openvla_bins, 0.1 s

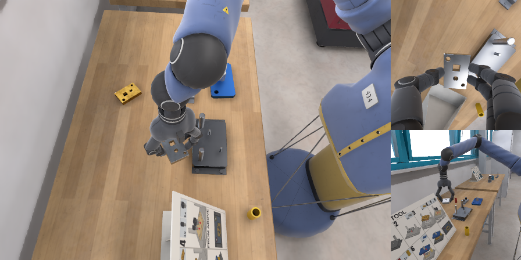R -61 45 702, -6 45 89, 88 -39 26, 50, tips 0 -36 176, 15 36 178, -15 36 178. Base. Camera 801, 4 -46 -89

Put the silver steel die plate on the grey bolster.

145 121 132 127 136 143 59 128 128 128 128 128 128 128 128 128 128 128 128
